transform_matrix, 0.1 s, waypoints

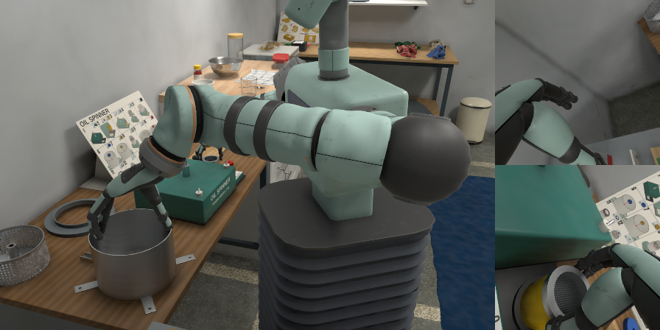R 221 -620 820, -1 -2 -100, 100 -1 -1, 61, tips 13 1 104, 20 74 105, 5 74 105. L 460 289 1145, 0 0 -100, -100 8 0, 81, tips 13 10 103, 18 -89 104, 3 -90 105. Base. Camera 411 844 1501, -20 -88 -43, -97 23 -1
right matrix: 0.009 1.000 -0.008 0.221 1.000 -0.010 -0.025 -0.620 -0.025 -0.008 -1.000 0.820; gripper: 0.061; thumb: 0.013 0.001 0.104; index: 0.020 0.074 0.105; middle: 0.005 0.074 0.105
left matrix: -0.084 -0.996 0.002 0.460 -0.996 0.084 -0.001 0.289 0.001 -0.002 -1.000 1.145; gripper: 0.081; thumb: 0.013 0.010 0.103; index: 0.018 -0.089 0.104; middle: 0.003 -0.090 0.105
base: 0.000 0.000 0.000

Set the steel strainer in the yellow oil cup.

right matrix: 0.010 1.000 -0.008 0.221 1.000 -0.010 -0.025 -0.619 -0.025 -0.008 -1.000 0.820; gripper: 0.068; thumb: 0.013 -0.002 0.104; index: 0.020 0.079 0.105; middle: 0.005 0.079 0.105
left matrix: -0.084 -0.996 0.001 0.460 -0.996 0.084 -0.002 0.290 0.002 -0.002 -1.000 1.145
base: 0.000 0.001 0.000
